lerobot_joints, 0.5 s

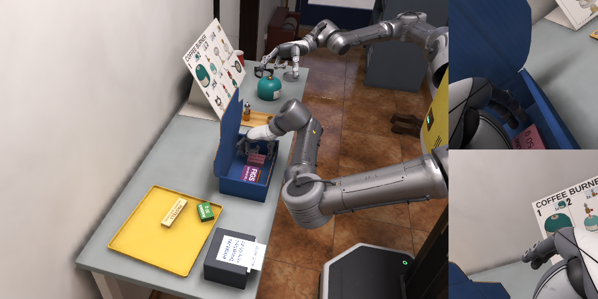R joints 5 80 -13 130 64 -24 85, 573 -304 259, 18 85 -50, 98 -21 0, 104, tips 9 -10 133, 26 112 135, 6 113 135, -11 43 71. L joints 60 17 -78 99 23 -89 92, 601 -95 38, 0 0 -100, -100 3 0, 71, tips 11 -7 134, 26 -95 135, 7 -95 135, -11 -43 71. Torso joints 721. Base. Camera 480 854 875, 19 -74 -65, -97 -24 0
{"right_j1.pos": 5.0, "right_j2.pos": 80.1, "right_j3.pos": -12.6, "right_j4.pos": 129.8, "right_j5.pos": 64.4, "right_j6.pos": -24.4, "right_j7.pos": 85.2, "right_grip.pos": 100, "right_thumb_x.pos": 8.7, "right_thumb_y.pos": -10.1, "right_thumb_z.pos": 133.0, "right_index_x.pos": 25.9, "right_index_y.pos": 112.3, "right_index_z.pos": 134.9, "right_middle_x.pos": 6.5, "right_middle_y.pos": 112.8, "right_middle_z.pos": 135.3, "right_ring_x.pos": -11.0, "right_ring_y.pos": 43.2, "right_ring_z.pos": 71.4, "left_j1.pos": 59.8, "left_j2.pos": 17.0, "left_j3.pos": -77.8, "left_j4.pos": 99.2, "left_j5.pos": 23.3, "left_j6.pos": -88.6, "left_j7.pos": 91.5, "left_grip.pos": 69, "left_thumb_x.pos": 11.4, "left_thumb_y.pos": -6.8, "left_thumb_z.pos": 134.1, "left_index_x.pos": 25.6, "left_index_y.pos": -94.5, "left_index_z.pos": 135.3, "left_middle_x.pos": 7.1, "left_middle_y.pos": -94.5, "left_middle_z.pos": 135.1, "left_ring_x.pos": -10.7, "left_ring_y.pos": -43.5, "left_ring_z.pos": 71.2, "t1.pos": 721.0, "forward.pos": 0.0, "left.pos": 0.0, "turn_left.pos": 0.0}

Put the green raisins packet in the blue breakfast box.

{"right_j1.pos": 5.1, "right_j2.pos": 80.1, "right_j3.pos": -12.6, "right_j4.pos": 129.9, "right_j5.pos": 64.3, "right_j6.pos": -24.6, "right_j7.pos": 85.4, "right_grip.pos": 100, "right_thumb_x.pos": 8.8, "right_thumb_y.pos": -9.9, "right_thumb_z.pos": 133.1, "right_index_x.pos": 25.9, "right_index_y.pos": 112.2, "right_index_z.pos": 134.9, "right_middle_x.pos": 6.5, "right_middle_y.pos": 112.7, "right_middle_z.pos": 135.4, "right_ring_x.pos": -10.9, "right_ring_y.pos": 43.1, "right_ring_z.pos": 71.9, "left_j1.pos": 63.7, "left_j2.pos": 22.6, "left_j3.pos": -71.8, "left_j4.pos": 109.8, "left_j5.pos": 29.9, "left_j6.pos": -96.1, "left_j7.pos": 90.1, "left_grip.pos": 60, "left_thumb_x.pos": 12.4, "left_thumb_y.pos": -10.9, "left_thumb_z.pos": 134.1, "left_index_x.pos": 25.6, "left_index_y.pos": -89.1, "left_index_z.pos": 135.3, "left_middle_x.pos": 7.1, "left_middle_y.pos": -89.2, "left_middle_z.pos": 135.1, "left_ring_x.pos": -10.8, "left_ring_y.pos": -44.2, "left_ring_z.pos": 71.1, "t1.pos": 720.0, "forward.pos": 0.1, "left.pos": -0.2, "turn_left.pos": 0.0}
